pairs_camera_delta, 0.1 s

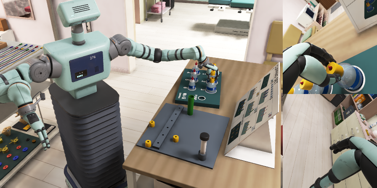R -380 175 1047, 3 84 53, 59 41 -69, 81, tips 13 -10 103, 18 89 104, 3 90 105. L 429 -91 1651, 6 85 52, -100 9 -3, 21, tips 12 -23 105, 20 -56 106, 5 -56 105. Base. Camera 925, -3 -85 -53

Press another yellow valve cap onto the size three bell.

R: position x=+0 y=+0 z=+0 rotation rx=+0.1 ry=+0.0 rz=+0.0 | L: position x=+0 y=+0 z=+0 grip=-15 thumb thumb_x=+1 thumb_y=-15 thumb_z=-4 index index_x=-1 index_y=+7 index_z=-2 middle middle_x=+0 middle_y=+7 middle_z=-2 | base forward=+0 left=+0 turn_left=+0.0
